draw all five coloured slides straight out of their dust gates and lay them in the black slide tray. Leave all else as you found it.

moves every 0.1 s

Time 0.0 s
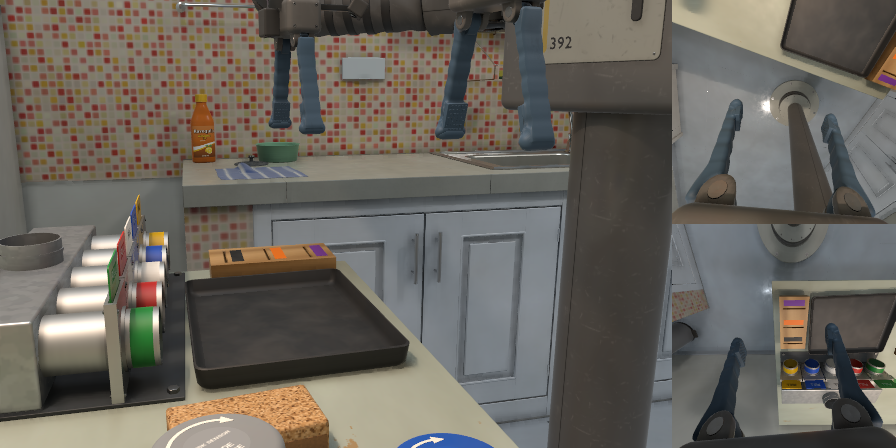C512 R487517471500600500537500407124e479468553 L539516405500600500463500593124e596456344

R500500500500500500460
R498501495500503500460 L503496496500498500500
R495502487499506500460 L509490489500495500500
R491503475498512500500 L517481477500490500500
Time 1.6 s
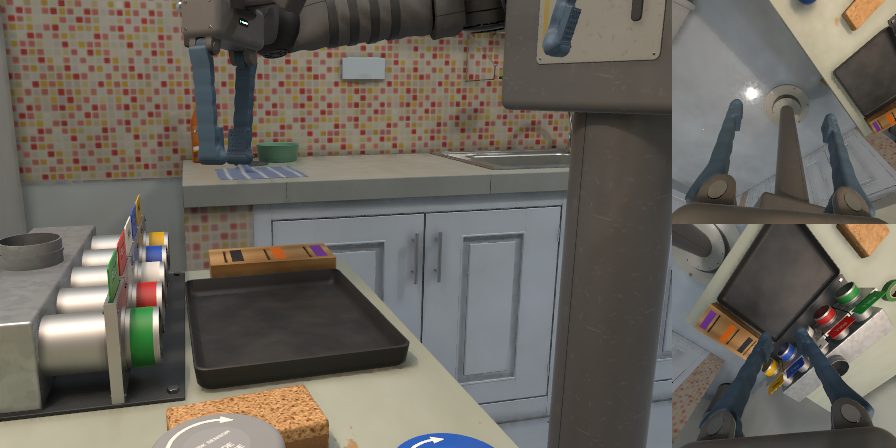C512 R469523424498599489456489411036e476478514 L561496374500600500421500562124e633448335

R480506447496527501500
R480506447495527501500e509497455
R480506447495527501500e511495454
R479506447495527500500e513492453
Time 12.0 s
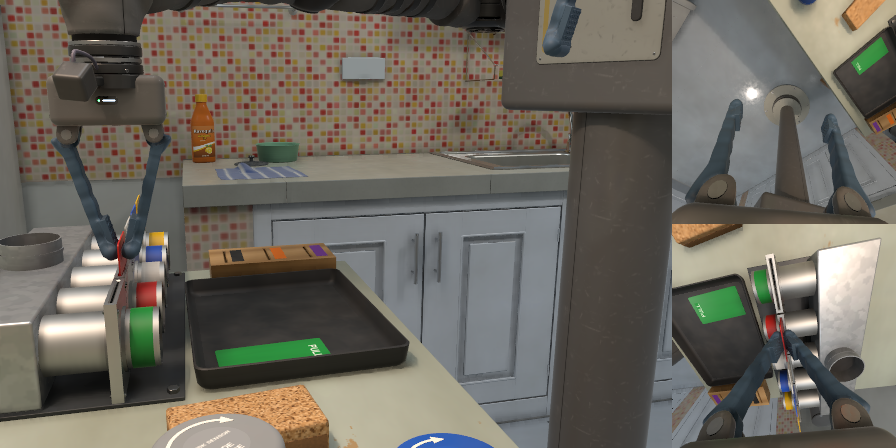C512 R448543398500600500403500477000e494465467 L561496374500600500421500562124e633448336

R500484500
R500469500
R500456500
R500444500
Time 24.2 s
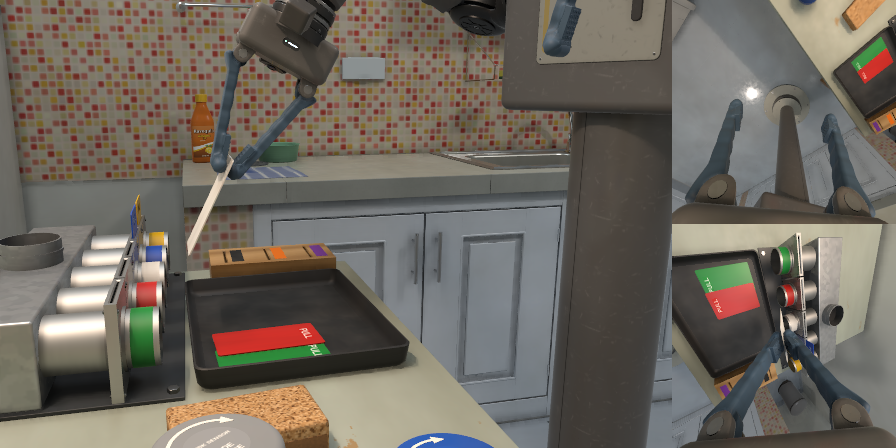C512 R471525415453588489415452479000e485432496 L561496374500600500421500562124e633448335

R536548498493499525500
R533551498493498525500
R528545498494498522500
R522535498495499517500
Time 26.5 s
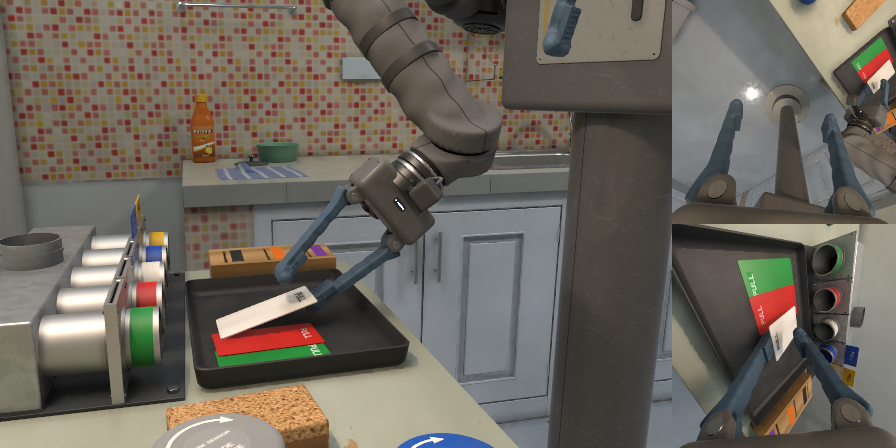C512 R489558415426565480438424484030e498452464 L561496374500600500421500562124e633448336

R505502501502500494500
R510505502504500488500
R516508504505500481500
R517506505506500477500
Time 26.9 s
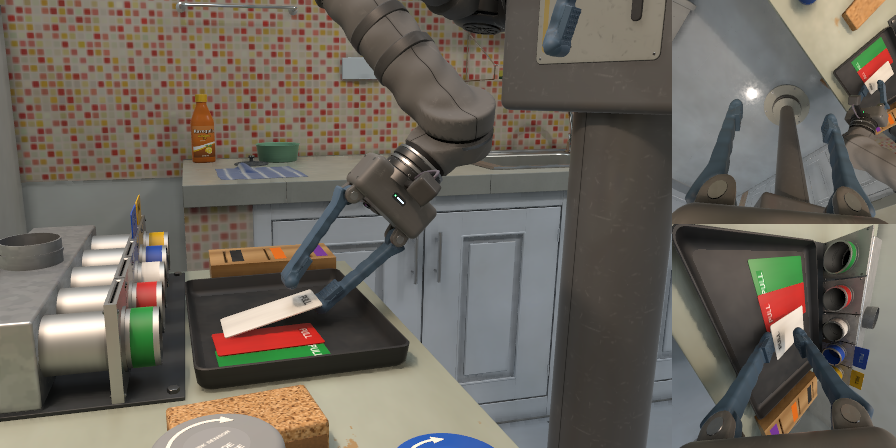C512 R491559416432572483431430482030e495451467 L561496374500600500421500562124e633448335

R512492506507501475500
R501475507507501475500
R481465510507501478500
R461463515507501480500
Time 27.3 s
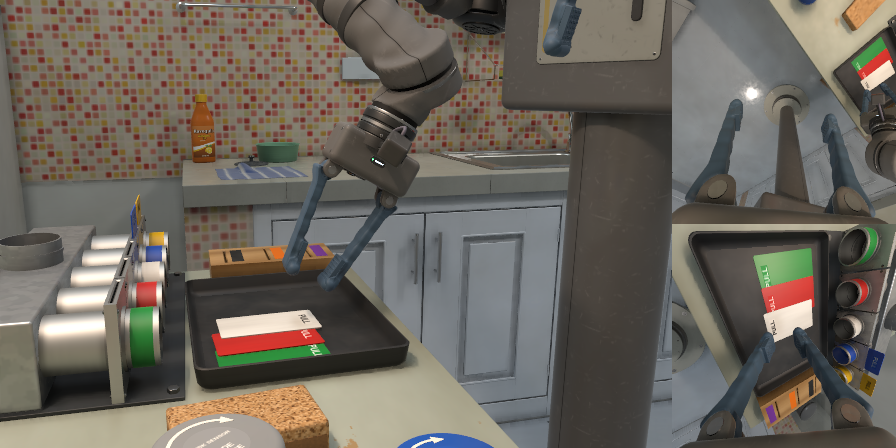C512 R492553419454588490414453478030e487448481 L561496374500600500421500562124e633448336

R445466520507501483500
R438469522507502484500
R435470523507502485500
R434470523508502485500
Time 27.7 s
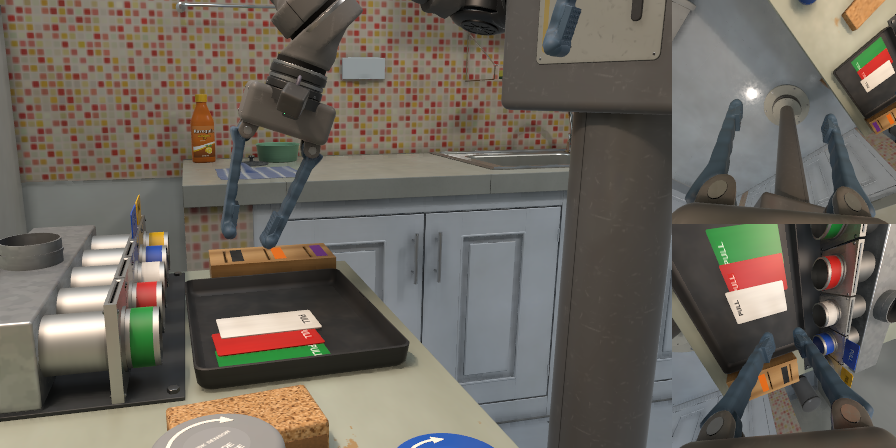C512 R473544425470595498407470476030e481443498 L561496374500600500421500562124e633448335

R433470523508502486500
R434471523508502486500
R435474523508502486500
R437479521508502486500
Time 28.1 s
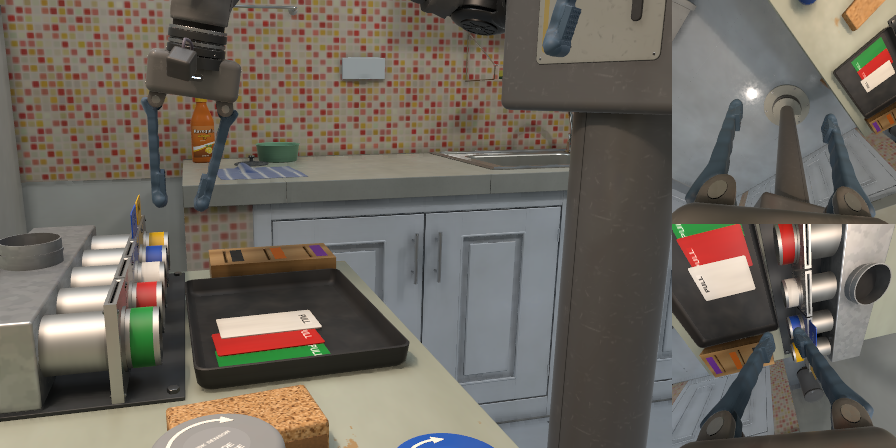C512 R455536431483598506404485477030e480441504 L561496374500600500421500562124e633448335

R448497515507501487500
R462516507506501489500
R477528502
R488529500
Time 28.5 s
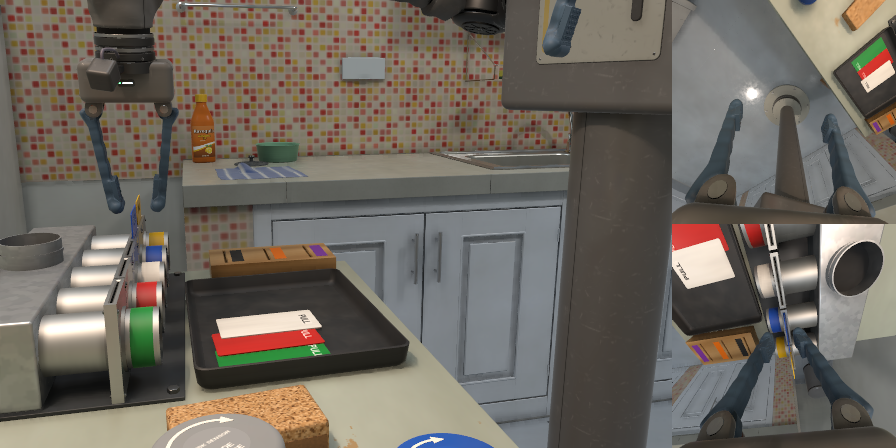C512 R441539435497599513403500478030e480448498 L561496374500600500421500562124e633448336

R495521500
hold
hold
R500502500500500500470
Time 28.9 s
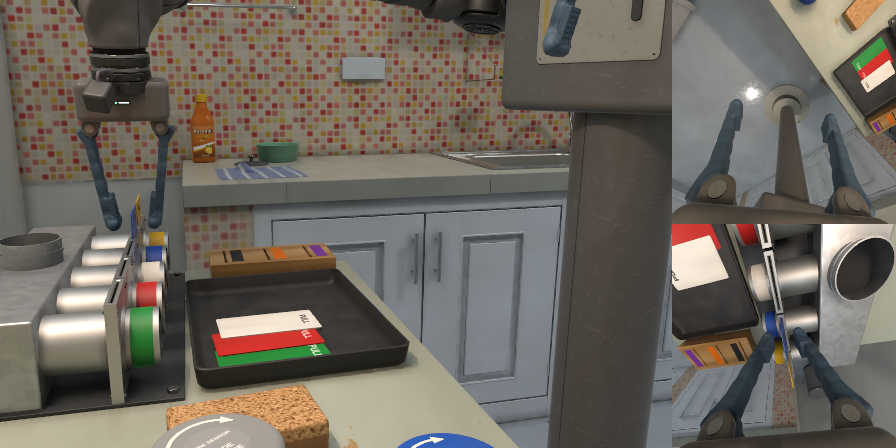C512 R440543435497599513403500478030e480451496 L561496374500600500421500562124e633448336

hold
hold
R500500500
hold
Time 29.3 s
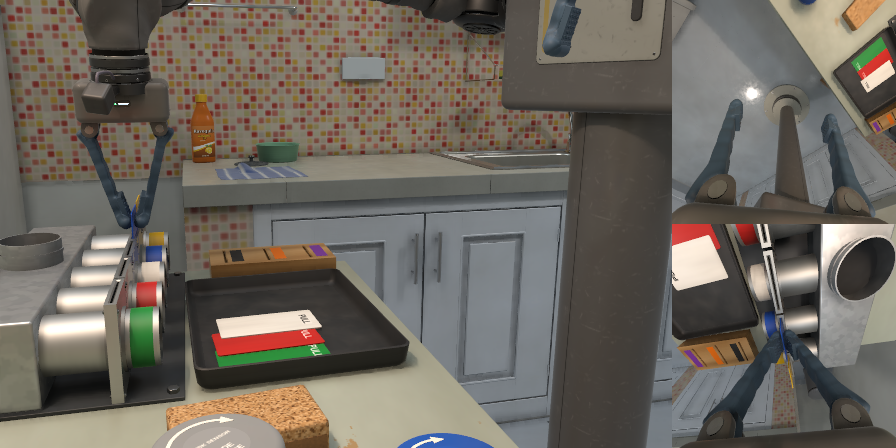C512 R440543435497599513403500478000e480452496 L561496374500600500421500562124e633448336

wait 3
R501492500
R501483500
R501468500
R500456500
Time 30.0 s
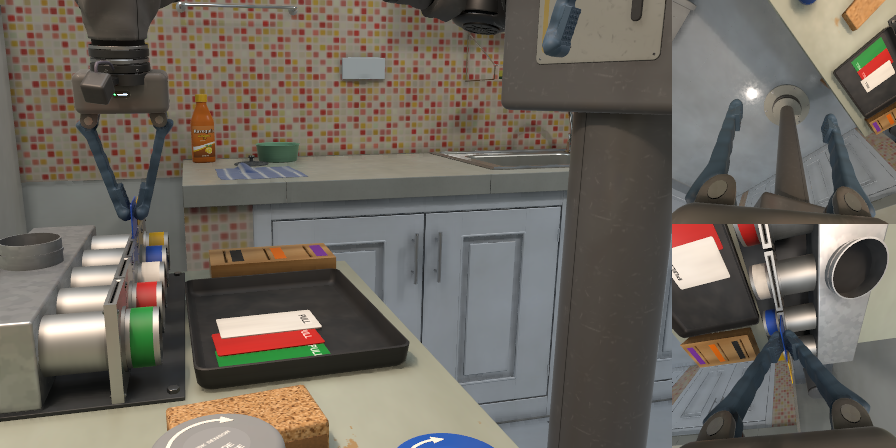C512 R440539435497599513402500478000e480449497 L561496374500600500421500562124e633448336

R500444500
R502438499500500501500
R510446497499500505500
R522461495498500510500
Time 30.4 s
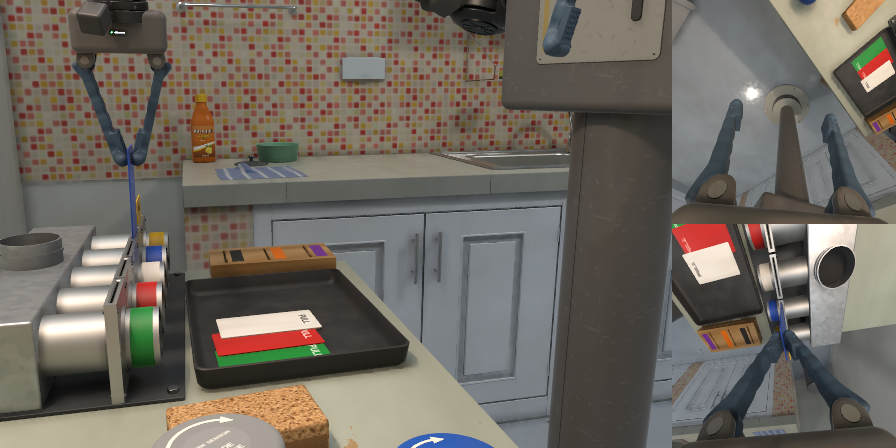C512 R440524435496599513403499478000e482439498 L561496374500600500421500562124e633448336

R535480492497499516500
R546495489495499521500
R552505487494499523500
R555511486493498524500
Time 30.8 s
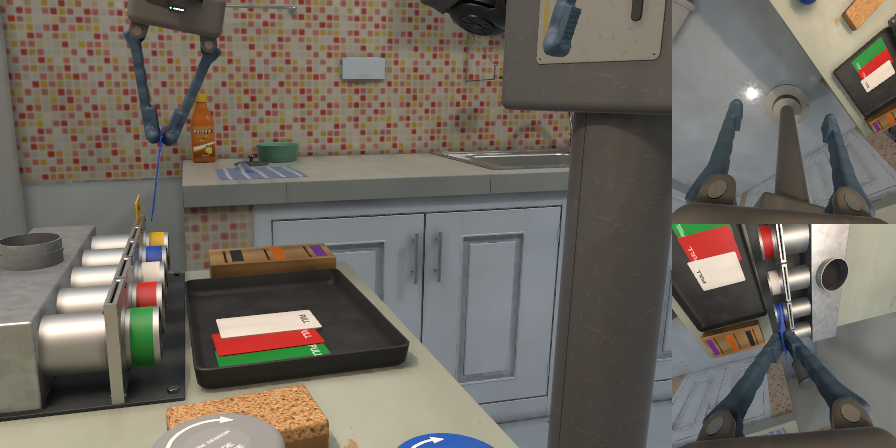C512 R452518432476597509405478477000e483430504 L561496374500600500421500562124e633448335

R554518487494498525500
R551525487494498525500
R546533489493499525500
R541541489493499525500
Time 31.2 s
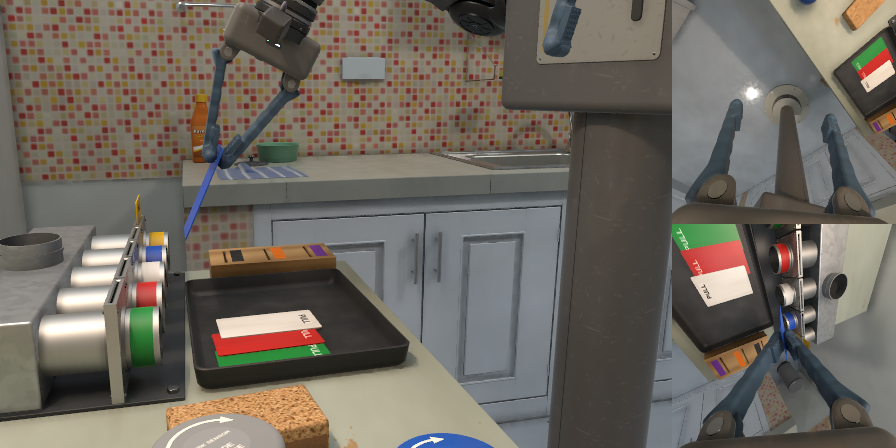C512 R466523428454589504413456477000e487427498 L561496374500600500421500562124e633448336

R537548491493499525500
R534551491493498525500
R529545492494498522500
R523536493495498517500
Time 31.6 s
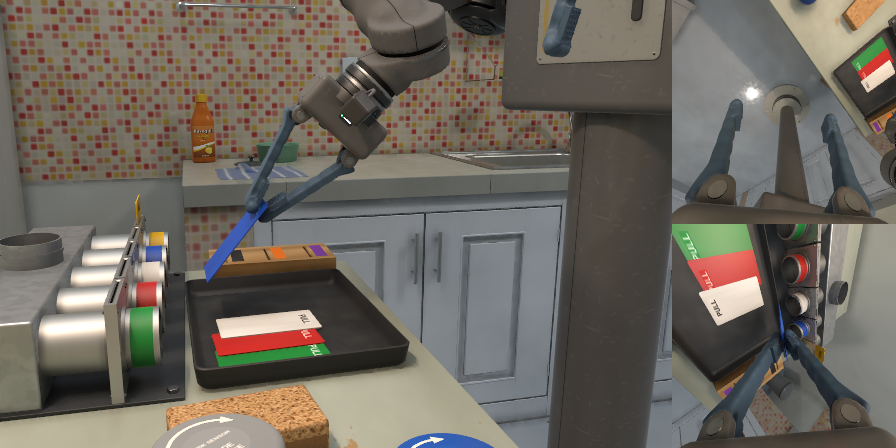C512 R477538426432573498428433480000e493434478 L561496374500600500421500562124e633448336

R514522496496499511500
hold
hold
R501501500
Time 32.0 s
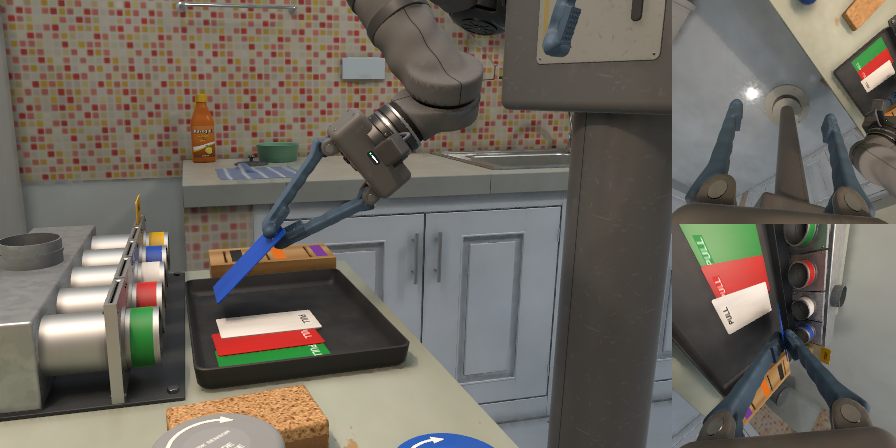C512 R482545424423564494438424482000e497439469 L561496374500600500421500562124e633448336

hold
hold
R500510500
R501519500
R505527501499501500500
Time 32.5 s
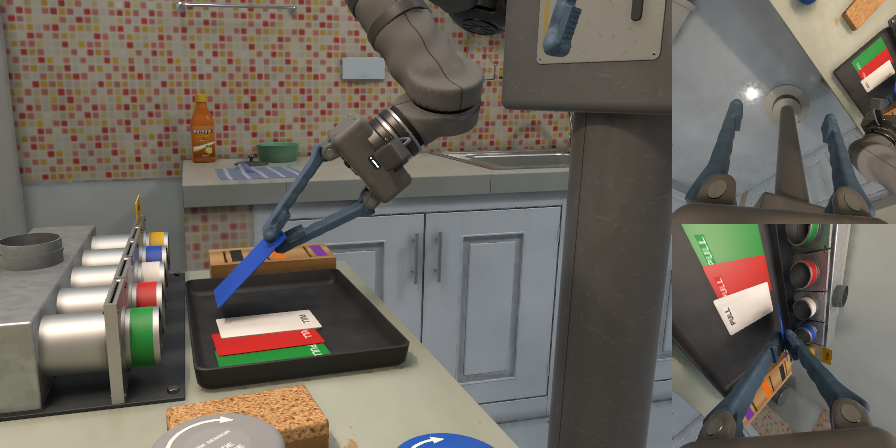C512 R482547424423564494438424483000e497440468 L561496374500600500421500562124e633448335

R509529503498502500500
R513528503497502500500
R513524503497502500524
R510517503
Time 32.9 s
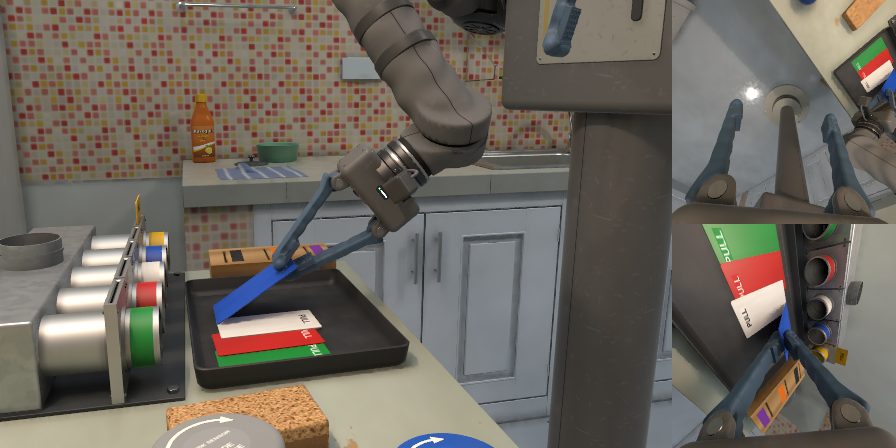C512 R485555425423564494437423485000e498448464 L561496374500600500421500562124e633448336

hold
R503504501
hold
hold
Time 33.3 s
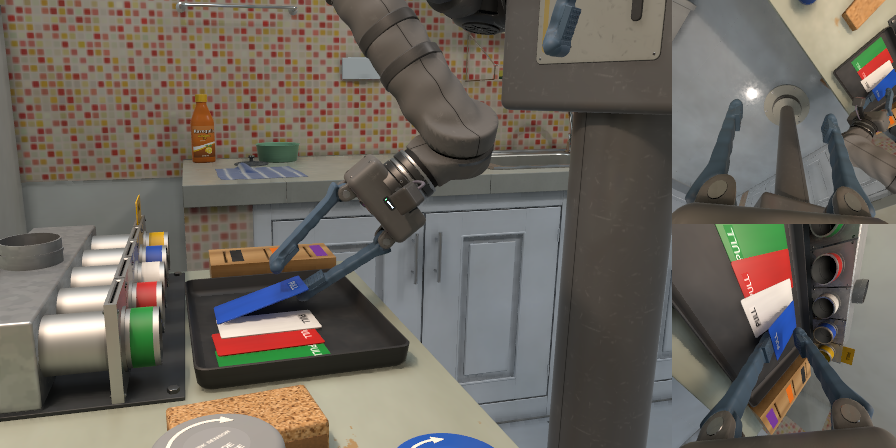C512 R487558425423564494437423487030e499450463 L561496374500600500421500562124e633448336

hold
hold
R505502502501501494500
R511505503503501487500
R516507505505500480500
